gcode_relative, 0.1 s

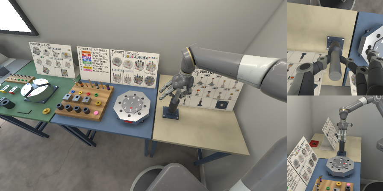R 449 378 1075, 0 0 -100, -64 77 0, 22, tips 0 -23 175, 30 100 174, 0 22 177, -30 101 174. Base. Head 46 52. Camera -7 210 1636, 43 44 -79, 72 -70 0

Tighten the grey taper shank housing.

G91 G1 X0.0 Y0.0 Z0.0 A0.2 B0.0 C-10.8 S7.0
